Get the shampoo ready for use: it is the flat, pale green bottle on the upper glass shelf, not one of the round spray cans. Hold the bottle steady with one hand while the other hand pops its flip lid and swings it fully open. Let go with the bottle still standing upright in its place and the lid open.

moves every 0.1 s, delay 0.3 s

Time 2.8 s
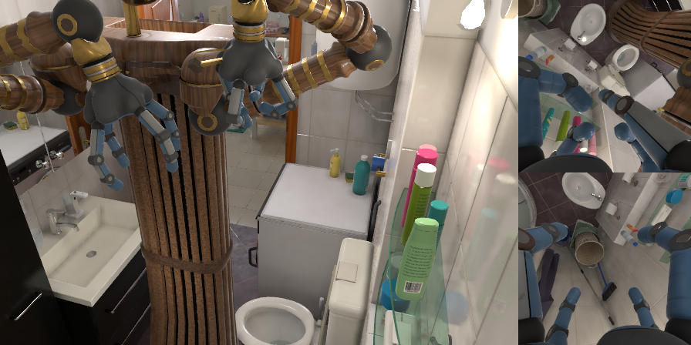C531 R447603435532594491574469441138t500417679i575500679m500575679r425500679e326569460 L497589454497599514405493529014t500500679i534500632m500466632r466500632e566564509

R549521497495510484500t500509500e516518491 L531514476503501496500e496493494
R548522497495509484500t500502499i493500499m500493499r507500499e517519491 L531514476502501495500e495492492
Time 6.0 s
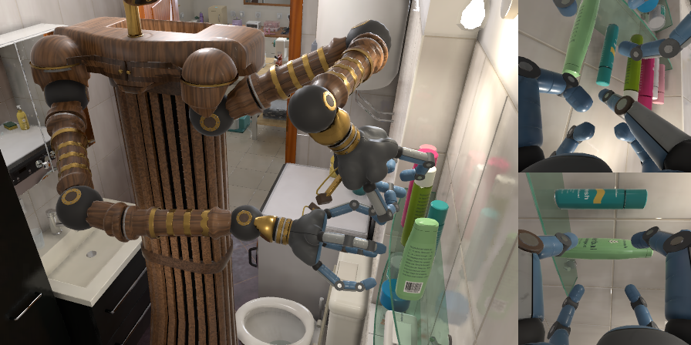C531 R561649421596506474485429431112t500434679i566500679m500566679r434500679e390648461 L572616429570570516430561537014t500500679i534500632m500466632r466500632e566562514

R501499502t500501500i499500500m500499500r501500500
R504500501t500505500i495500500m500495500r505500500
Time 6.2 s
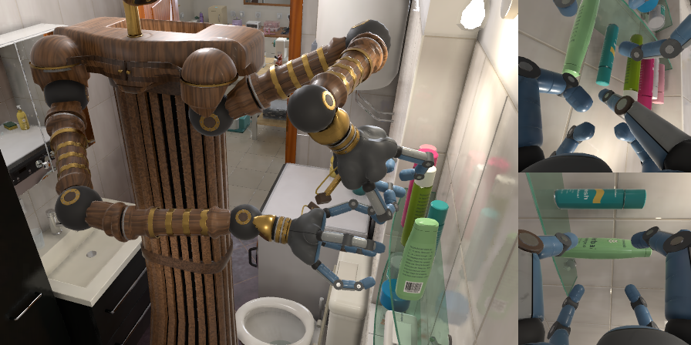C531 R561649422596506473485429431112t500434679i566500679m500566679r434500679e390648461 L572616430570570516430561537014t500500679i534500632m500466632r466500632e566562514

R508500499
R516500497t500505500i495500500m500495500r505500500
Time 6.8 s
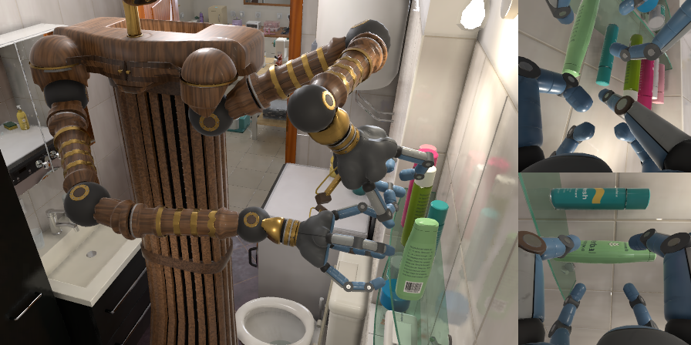C531 R567649420596505474485429431102t500439679i561500679m500561679r439500679e395646462 L572616430570570516430561537014t500500679i534500632m500466632r466500632e566562514

R519499497t500506500i494500500m500494500r506500500
R513498499499500499500t500506500i494500500m500494500r506500500 L498501502
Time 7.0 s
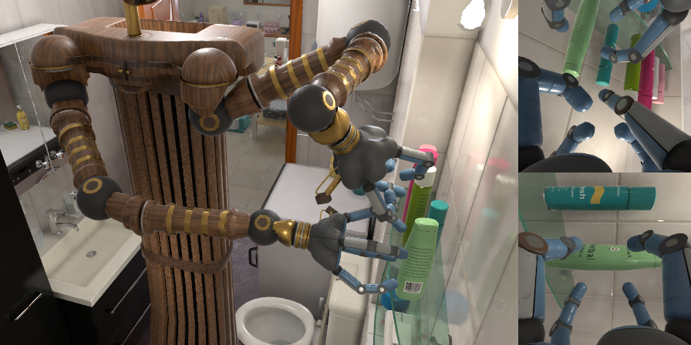C531 R573649418596505474485429431096t500443679i557500679m500558679r442500679e402643465 L572616430570570516430561537014t500500679i534500632m500466632r466500632e566562514

R507498500t500506500i494500500m500494500r506500500 L500503501
R502499501t500506500i494500500m500494500r506500500 L502507499
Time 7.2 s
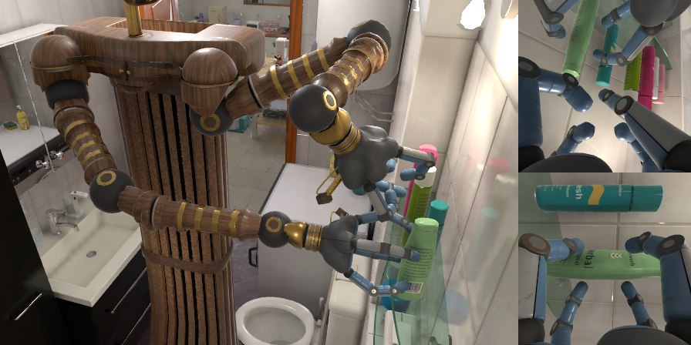C531 R578650416596505474485429431088t500447679i554500679m500554679r445500679e409640468 L572616430570570516430561537014t500500679i534500632m500466632r466500632e566562514

Rt500506500i494500500m500494500r506500500 L503511497e506513495
R498500503t500506500i494500500m500494500r506500500 L504513496
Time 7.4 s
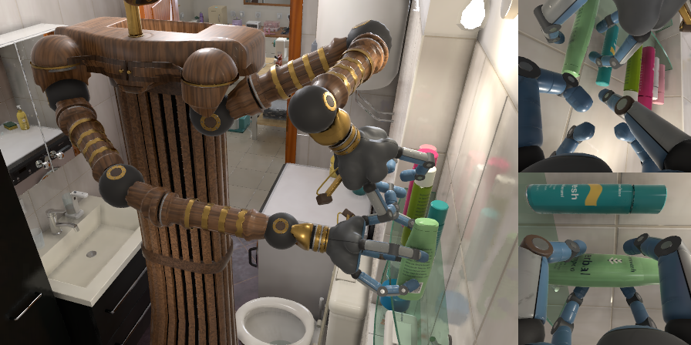C531 R581649416597505474485429431081t500451679i550500679m500551679r449500679e414638471 L573617430570570516430561537014t500500679i534500632m500466632r466500632e566562514

Rt500506500i494500500m500494500r506500500 L505512495499501500500
Rt500506500i494500500m500494500r506500500 L506511494
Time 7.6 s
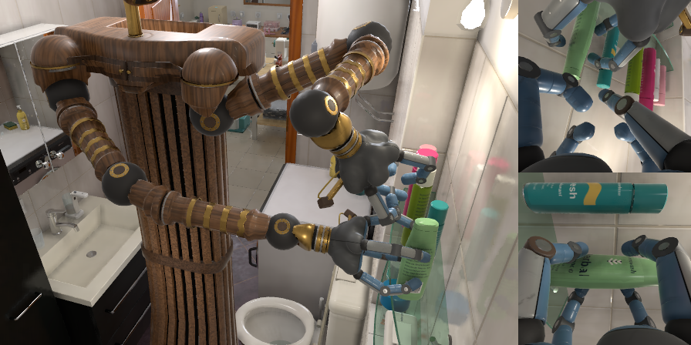C531 R582649415597504474485429431073t500454679i547500679m500547679r452500679e416637472 L573619429570570516430561537014t500500679i534500632m500466632r466500632e566563513

Rt500506500i494500500m500494500r506500500 L507511494
Rt500500499i494500500m500494500r506500500 L506508494
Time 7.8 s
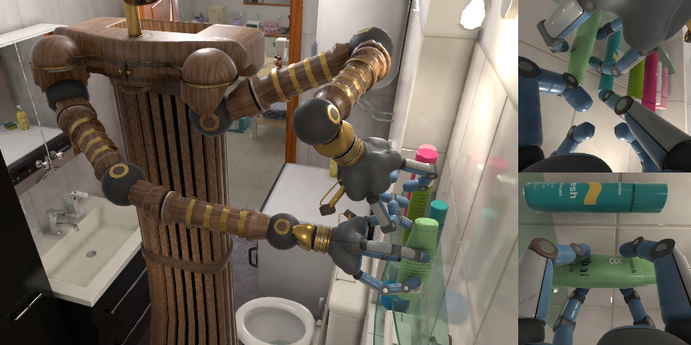C531 R582649415596505474485429431066t500458679i543500679m500544679r456500679e416638472 L575622427570570516430561537014t500500679i534500632m500466632r466500632e567566512

Ri494500500m500494500r501500500 L504506495
Ri494500499m500494499 L502503496
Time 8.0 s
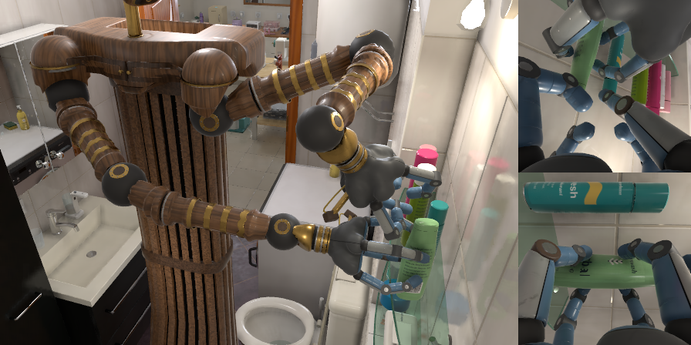C531 R582649415596505474485429431060t500461679i540500679m500540679r459500679e416638472 L576625425570570515430561537014t500500679i534500632m500466632r466500632e568567511

Ri499500499m500497499r500500499 L501501498
Rt500506498i491500496m500491496r512500496
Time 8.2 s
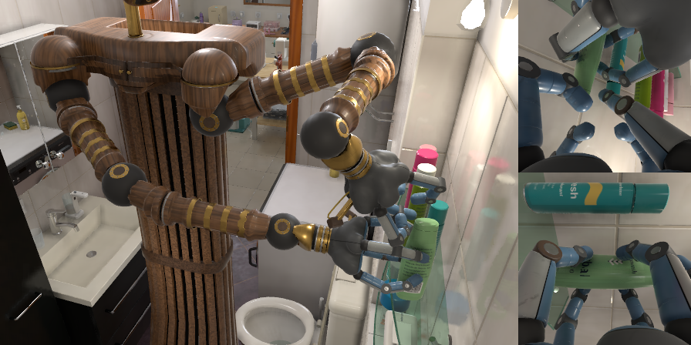C531 R582649415596505474485429431056t500461679i537500679m500537679r461500680e416638472 L578627424570570515430561537014t500500679i534500632m500466632r466500632e568568510

Rt500512496i482500492m500482492r521500492
Rt500517493i475501488m500476488r526499488
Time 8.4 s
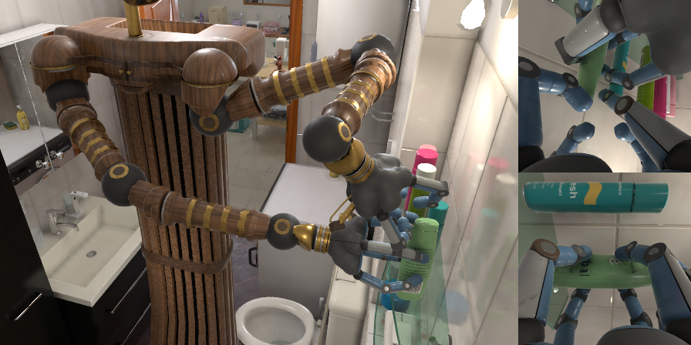C531 R582649415596505474485429431056t500460678i535500680m500535679r460500680e415638472 L579627422570570515430561537014t500500679i534500632m500466632r466500632e568569509

Ri477502489m502478490r522497490
Ri479504490m504481491r519495491
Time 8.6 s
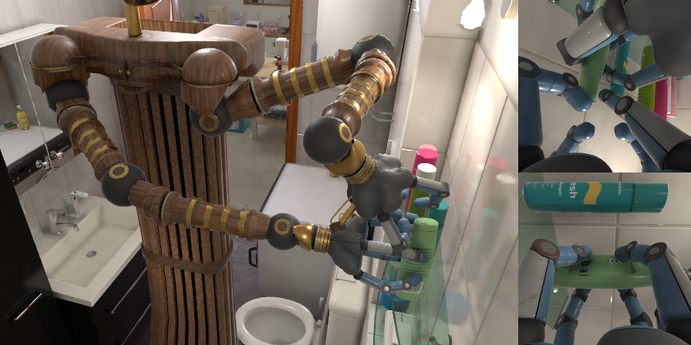C531 R582649415596505474485429431053t500462678i534499679m499534679r463501679e415638472 L579628422570570515430561537014t500500679i534500632m500466632r466500632e568569508

Rr519493492
Ri480505490m506482491
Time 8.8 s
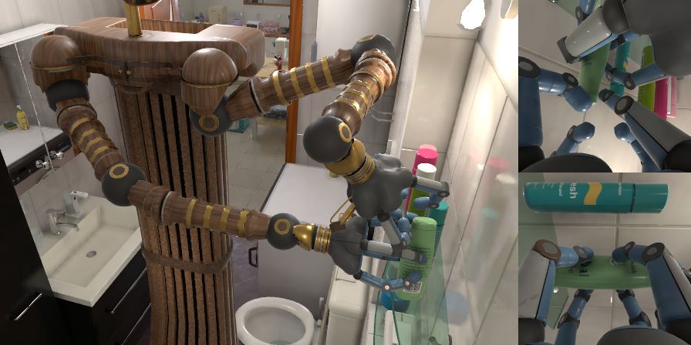C531 R582649415596505474485429431047t500464678i531497677m497531677r467504677e416638472 L579628422570570515430561537014t500500679i534500632m500466632r466500632e568569509

Ri480506490r519492492
L498498503
Rm507482491r518491491 L498497504
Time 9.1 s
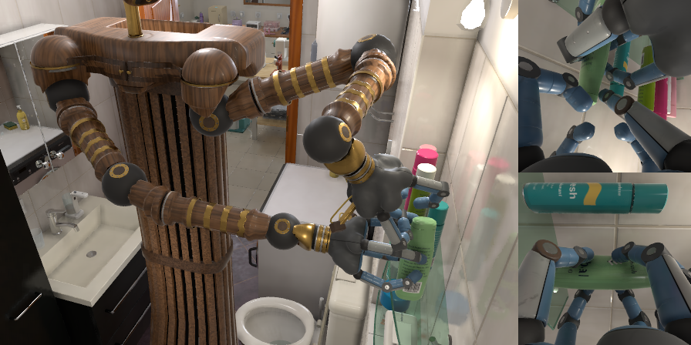C531 R582649415596504474485429431047t500464677i531497677m497530677r467504677e416638472 L579628422570570515430561537014t500500679i534500632m500466632r466500632e568569509

Ri480507490r518490491
hold
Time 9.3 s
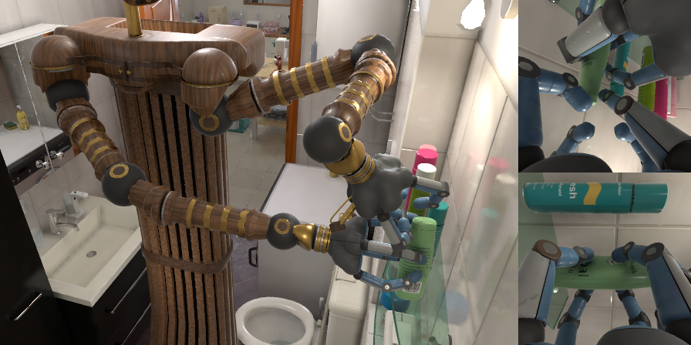C531 R582649415596504474485429431047t500464677i531497677m497530677r467504677e416638472 L579628422570570515430561537014t500500679i534500632m500466632r466500632e568569509

Ri480508490m508482492r518489492
hold
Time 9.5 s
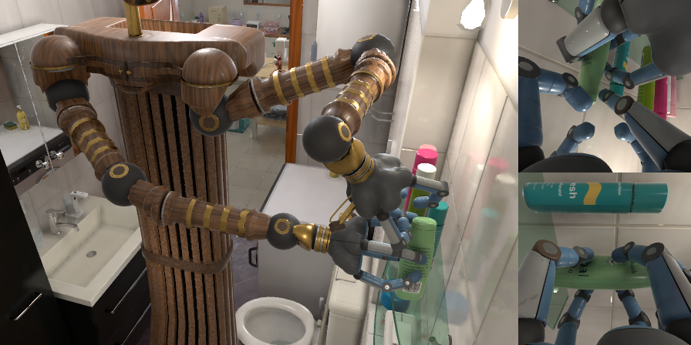C531 R582649415596505474485429431047t500464677i531497677m497530677r467504677e416638472 L579627422570570515430561537014t500500679i534500632m500466632r466500632e568569509

Rr518488492 L498499502500501501500
L498499503499504504500
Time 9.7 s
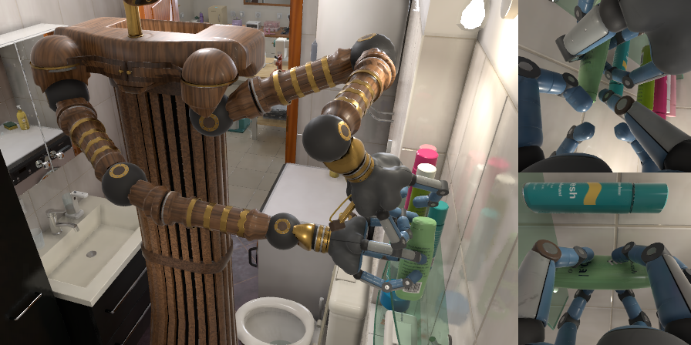C531 R582649415596504474485429431047t500464677i531497677m497530677r467504677e416638472 L579627423570570515430561537014t500500679i534500632m500466632r466500632e568569509

Ri480509490m509482491r518487491 L499498504499508506500e508515514
L499498504499508506500e515539507
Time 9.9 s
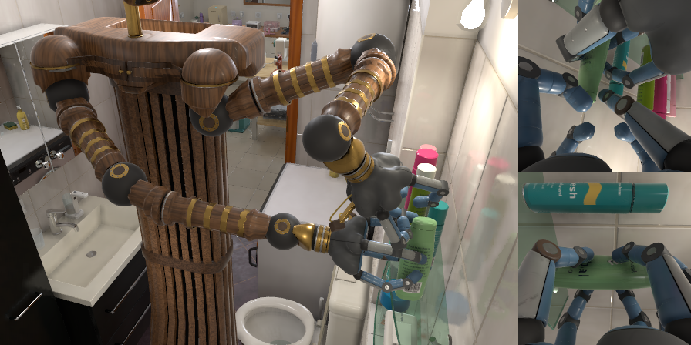C531 R582649415596504474485429431047t500464677i531497677m497530677r467504677e416638472 L579627423570570515430561537014t500500679i534500632m500466632r466500632e568569509

Rm510482491r518486491 L500499503499505505500e516548500
Ri479510489 L500501500500504503500e510534497
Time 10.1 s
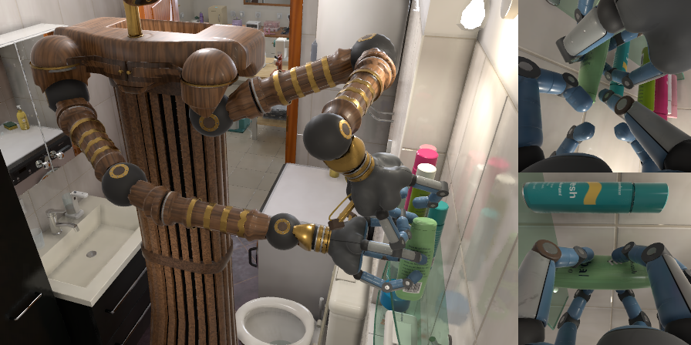C531 R582649415596504474485429431047t500464677i531498677m497530677r467503677e416638472 L578627422568572513430560539014t500500679i534500632m500466632r466500632e569569511

L503502498e505520496
Rt500515493i479511489m511482491r518485491 L506503497500501500500e504515498
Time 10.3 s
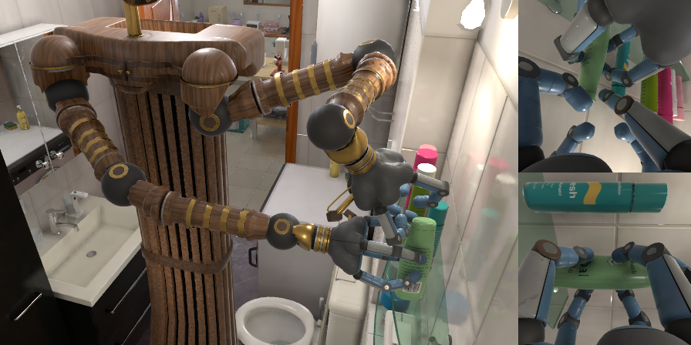C531 R582649415596504474485429431047t500464677i531498677m497530677r467503677e416638472 L578627423565575508430557543014t500500679i534500632m500466632r466500632e572576514

L507502498e502509498
L506500500e501505498
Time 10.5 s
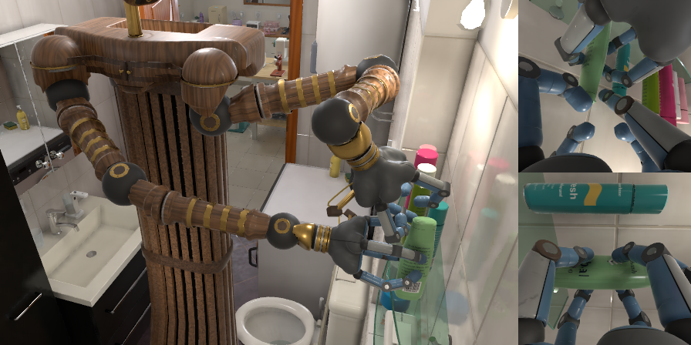C531 R582649416596505474485429431047t500464677i531498677m498530677r467503677e416638472 L579627423563577506429554545014t500500679i534500632m500466632r466500632e574584514

R498500504500500500500 L502497502
Rt500514494i480511490m512483492r517485492 L500493502
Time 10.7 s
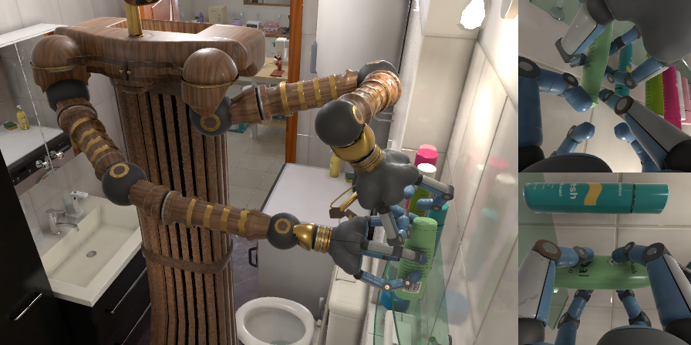C531 R582649415596505474485429431047t500464677i531498677m497530677r467503677e416637472 L580628421563578505430554546014t500500679i534500632m500466632r466500632e575587514

L499491502t500499499
R498499503i480512490m513482491 L498491501
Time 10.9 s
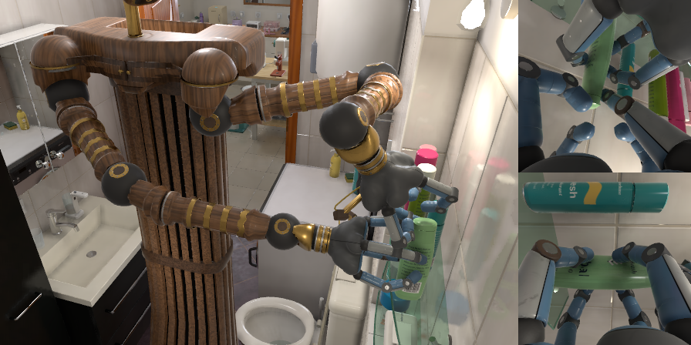C531 R582649415596505474485429431047t500464677i531498677m497531677r467503677e416637472 L582629421563578505429554546015t500500679i534500632m500466632r466500632e575588514

L498492501e498494497
L498492500e497489498
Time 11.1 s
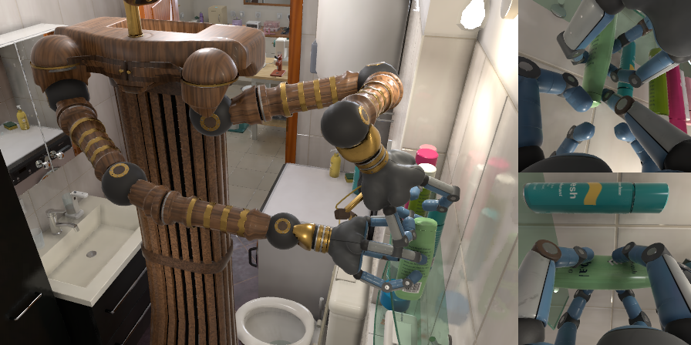C531 R582649415596505474485429431047t500464677i531498677m498531677r467503677e415637472 L582628421563577505430554546015t500501679i534500632m500466632r466500632e575587514

L498492499e496486497
L497492497e495486495
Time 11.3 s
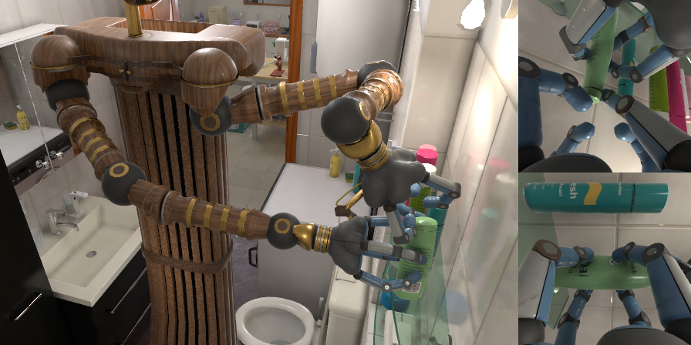C531 R582649415596505474485429431047t500464677i531498678m498531677r467503677e416637472 L582626421563577505430554546015t500500679i534500632m500466632r466500632e575586514

Ri480513490m514482491 L497493495e495487494
L497493494e495487493
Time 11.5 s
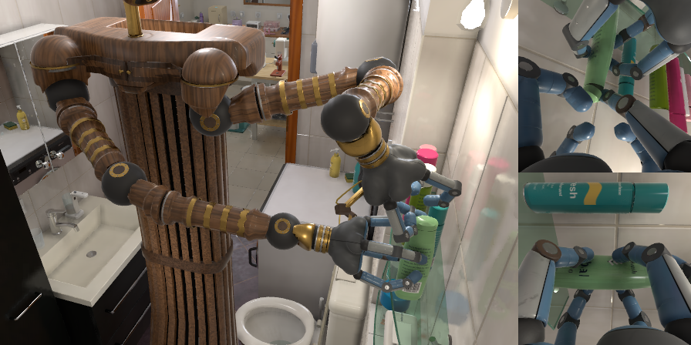C531 R582649415596505474485429431047t500464677i531498678m498531677r467503677e416637472 L582625420563577505430554546014t500500678i534500632m500466632r466500632e574583514

L497494493e495487492
L497495493e495489491
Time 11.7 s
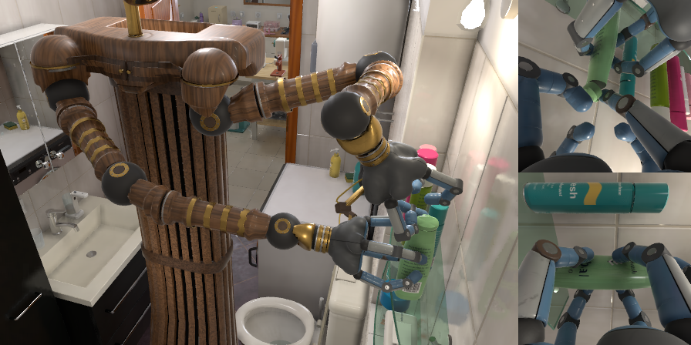C531 R582649415596505474485429431047t500464677i531498678m498531677r467503677e416637472 L582623419563577505430554546014t500500678i534500632m500466632r466500632e573580513

L497496493e496493490
L496497492
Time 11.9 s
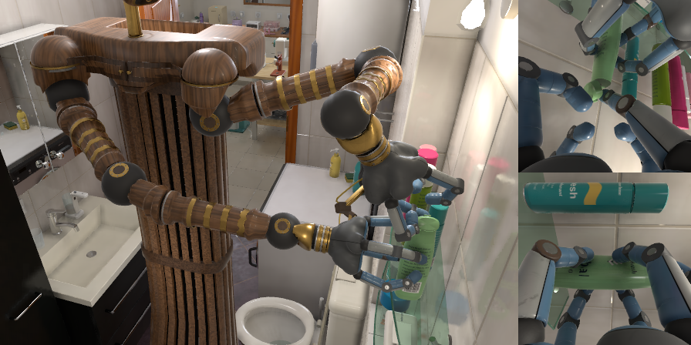C531 R582649415596505474485429431047t500464677i531498678m498531677r467503677e416637472 L581622417563577505430554546014t500500678i534500632m500466632r466500632e571576512

L497498493
L498499495
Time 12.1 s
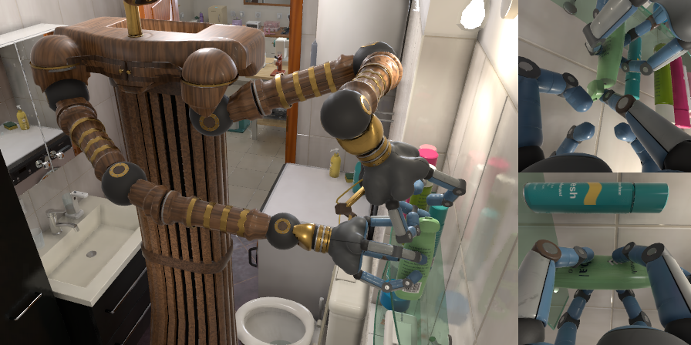C531 R582649415596505474485429431047t500464677i531498678m498531677r467503677e416637472 L581621415563577506430554546014t500500678i534500632m500466632r466500632e570573510

L498499498
L498499500
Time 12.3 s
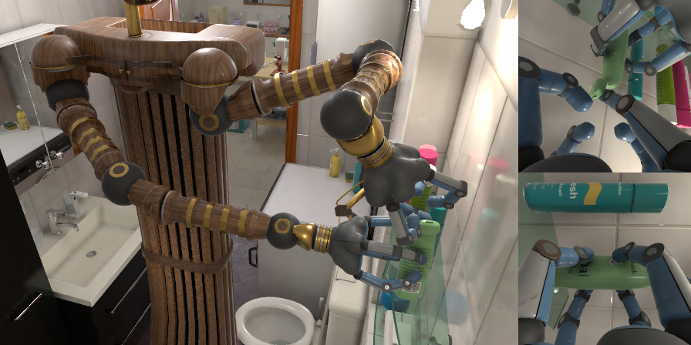C531 R582649415596505474485429431047t500464677i531498678m498531677r467503677e416637472 L580621413563577505430554546014t500500678i534500632m500466632r466500632e569572508

L498499501
hold
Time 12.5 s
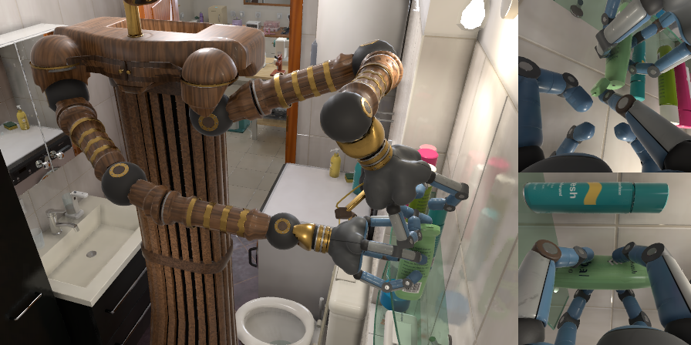C531 R582649415596505474485429431047t500464677i531498678m498531677r467503677e416637472 L580621411563577505430554546014t500500678i534500632m500466632r466500632e569572507

L499497506
L500495511
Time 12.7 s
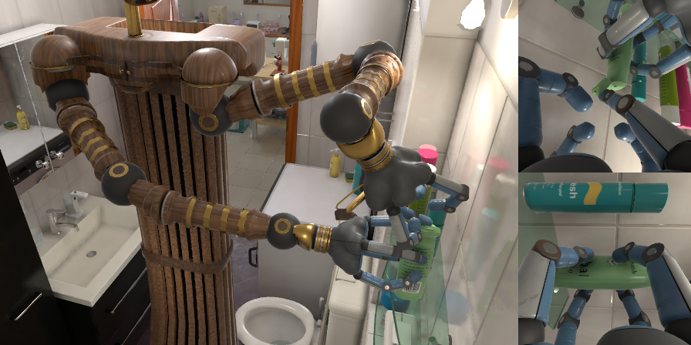C531 R582649415596505474485429431047t500464677i531498678m498531677r467503677e416637472 L580621411563577505430554546014t500500678i534500632m500466632r466500632e569572506

L497492517
L493489520
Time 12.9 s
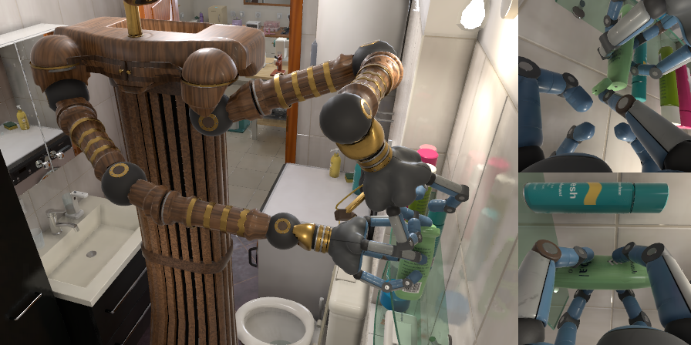C531 R582649415596505474485429431047t500464677i531498678m498531677r467503677e416637472 L580621410563577505430554546014t500500678i534500632m500466632r466500632e569572506

Rt500515493i480514489 L493492516
hold
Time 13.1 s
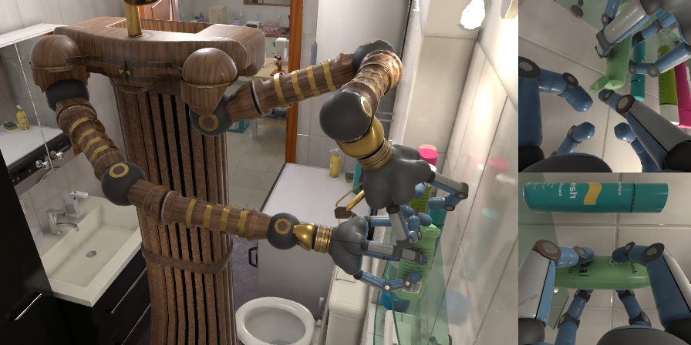C531 R582649415596505474485429431047t500464677i531498678m498531677r467503677e416637472 L580620412563577505430554546014t500500678i534500632m500466632r466500632e569572508

hold
hold
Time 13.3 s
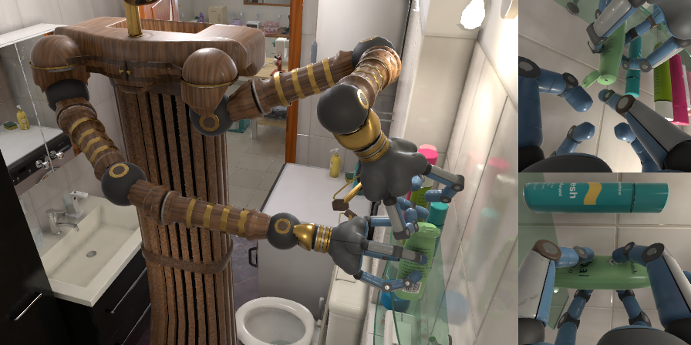C531 R582649415596505474485429431047t500464677i531498678m498531677r467503677e415637471 L579618416563577505430555546014t500500678i534500632m500466632r466500632e569570511

L499499501
Rt500513494i482511491m511484492r515488493
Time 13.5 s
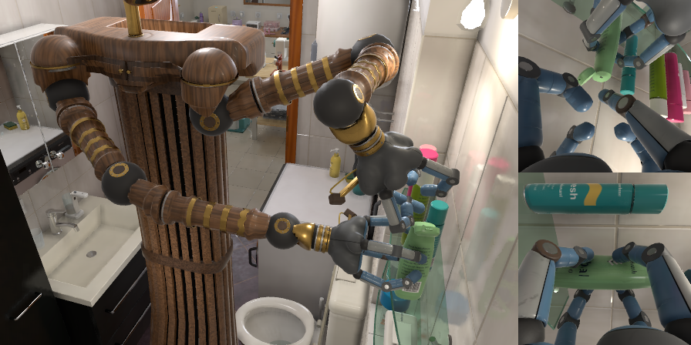C531 R582649416596505474485429431047t500464677i531498678m498531677r467503677e416637472 L578617418563577505430555546014t500500678i534500632m500466632r466500632e569570512

Rt500505498i492504497m504493497r506496498 L496496503
Rt500499500i501500500m500501500r499500500 L493493503
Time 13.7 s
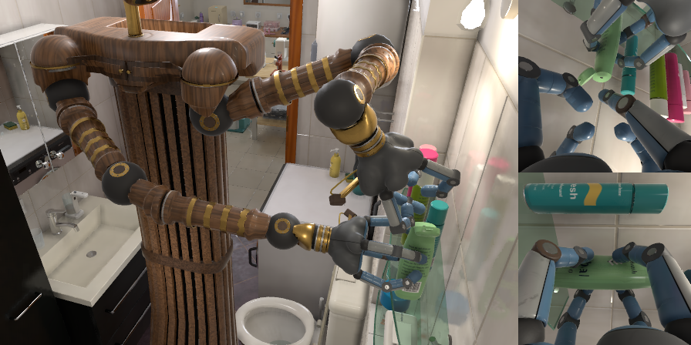C531 R582649415596505474485429431047t500464677i531498678m498531677r467503677e416637472 L578618417563577505430554546014t500500678i534500632m500466632r466500632e569570512

Rt500499500 L487489502
Rt500498500i502501500m501502500r499499500 L481485501
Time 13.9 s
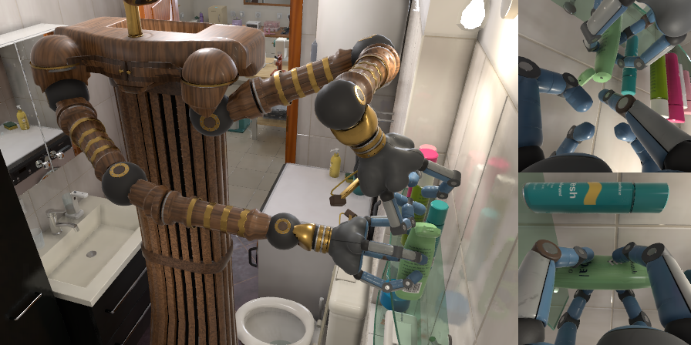C531 R582649415596505474485429431047t500464677i531498678m498531677r467503677e416637472 L578618417563577505430554546014t500500678i534500632m500466632r466500632e569570512

Rt500498500i502501500m501502500r498499500 L477484500
Rt500495500i505501500m502505500r495498500 L475484499
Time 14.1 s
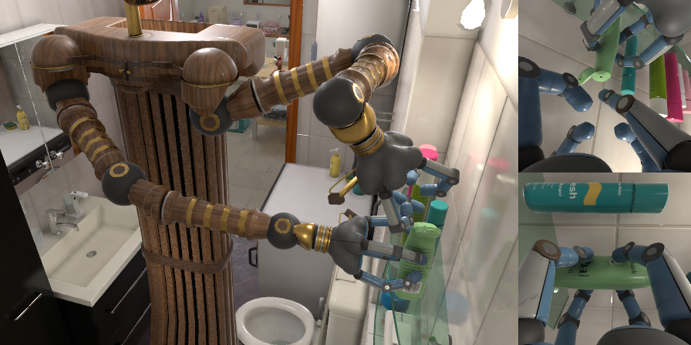C531 R582649415596505474485429431049t500463677i532498678m497532678r466504678e416637472 L577616417563577505430554546014t500500678i534500632m500466632r466500632e569569512

Rt500488500i516502500m503516500r486497500 L474485499
Rt500482501i521502501m503520501r482497501 L474487500
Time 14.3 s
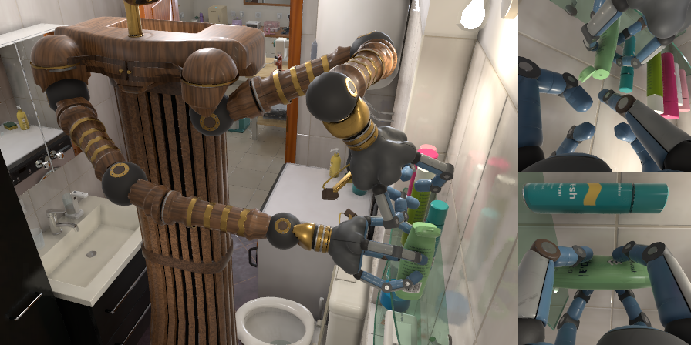C531 R582649415596505474485429431051t500462678i533497678m496533678r465504678e416637472 L574613417563577505430554546014t500500678i534500632m500466632r466500632e568567510

R493500505t500481501i522502501m502522501r480498501 L477489500
R486500507t500482501i520501501m501520501r481499501 L480491501e493491490
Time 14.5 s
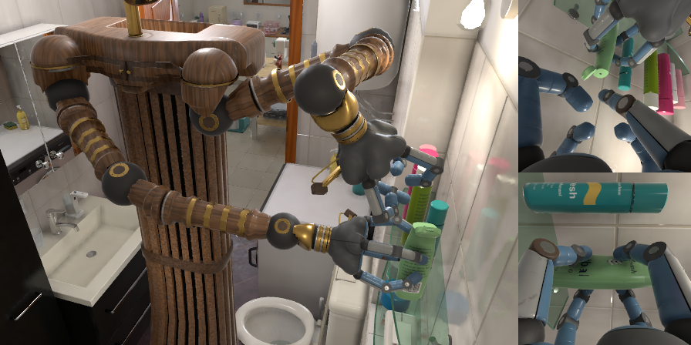C531 R582649415596505474485429431055t500460678i534498678m497534678r463504678e416637472 L568610416563577505430555546014t500500678i534500632m500466632r466500632e566565508

R476500509t500490500r487499500 L484494501e494492493
R466500512t500496500 L488496502e496496494
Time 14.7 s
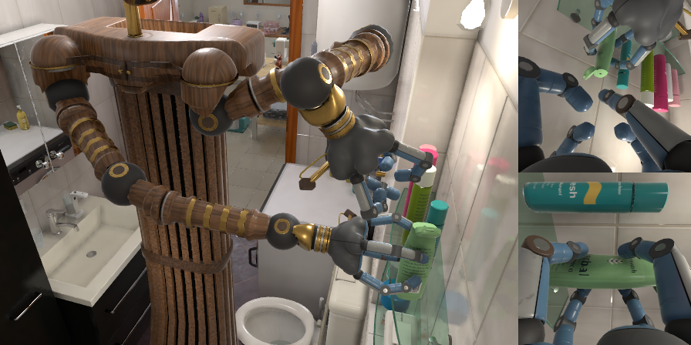C531 R582649415596505474485429431076t500450678i546499678m499546678r453502678e416637472 L563607416563577505430555546014t500500678i534500632m500466632r466500632e565562505

R461499512 L493497502e499500496
R461499513 L497498502
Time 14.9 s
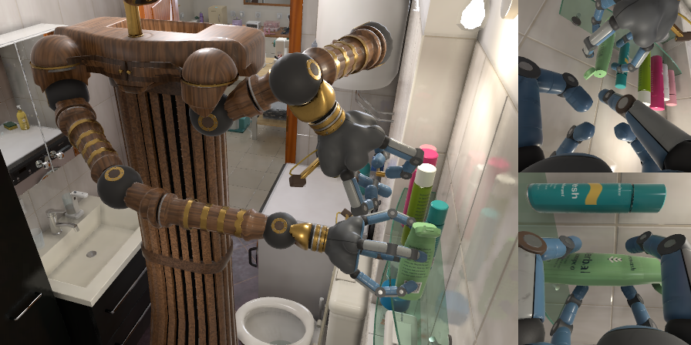C531 R579649416596505474485429431100t500438679i558500679m500558679r442501679e412639470 L559606416563577505430554546014t500500678i534500632m500466632r466500632e563560504

R465499512
R470500511e471505491
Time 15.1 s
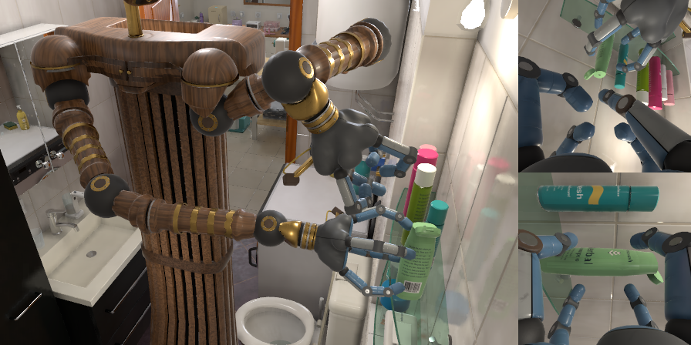C531 R572649418596505474485429431111t500434679i565500679m500564679r435500679e403644465 L556605415563577505430555546014t500500678i534500632m500466632r466500632e562558503

R478500510
R485500507
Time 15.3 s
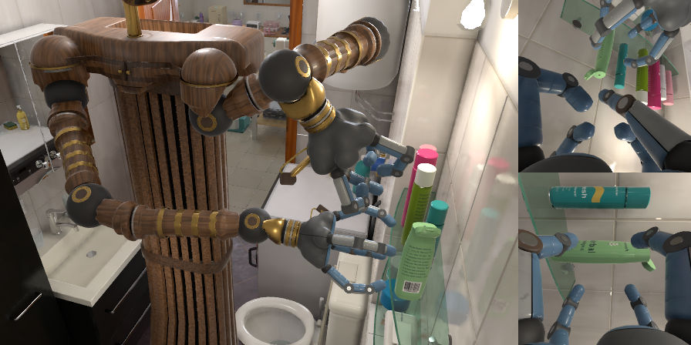C531 R564649420596505473485429431111t500434679i565500679m500565679r435500679e393648462 L555605415563577505430554546014t500500678i534500632m500466632r466500632e562558503

R492500504
R496499502
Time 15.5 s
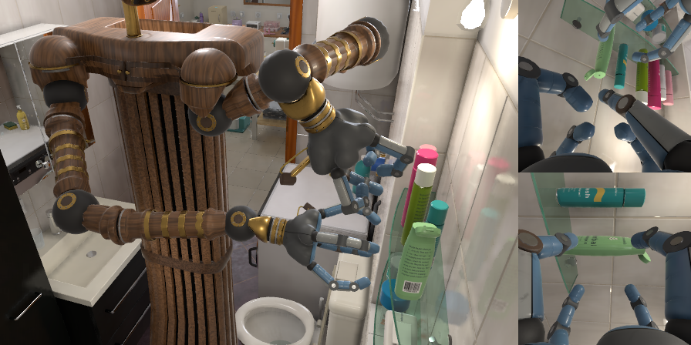C531 R557649422596505473484429431111t500434679i565500679m500565679r435500679e386651460 L555605415563577505430554546014t500500678i534500632m500466632r466500632e562558503

hold
hold
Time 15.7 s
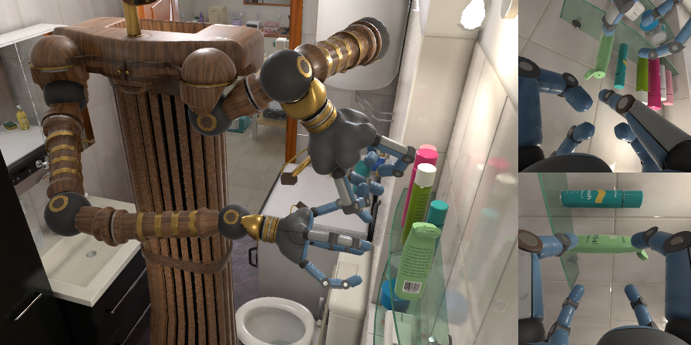C531 R553649423596505474485429431111t500434679i565500679m500565679r434500679e382652459 L556605415563577505430554546014t500500678i534500632m500466632r466500632e562558503

hold
hold
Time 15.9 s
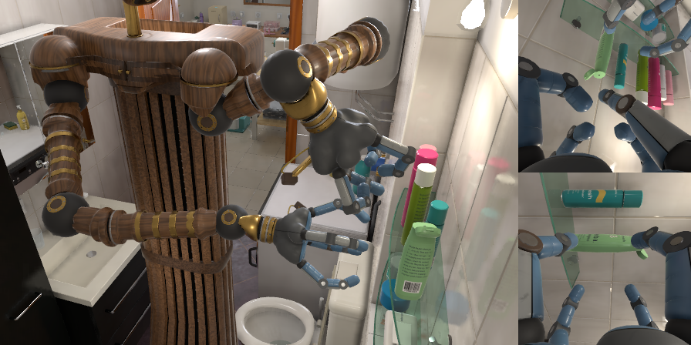C531 R553649423596505474485429431111t500434679i565500679m500565679r434500679e381652459 L556605415563577505430554546014t500500678i534500632m500466632r466500632e562558503

hold
hold
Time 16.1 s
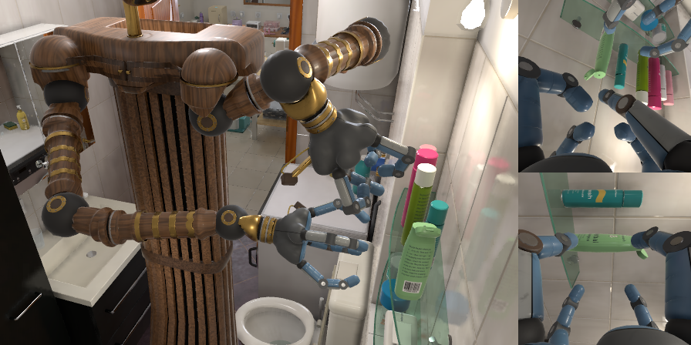C531 R553649423596505474485429431111t500434679i565500679m500565679r434500679e381652459 L556605415563577505430554546014t500500678i534500632m500466632r466500632e562558503

hold
hold
hold
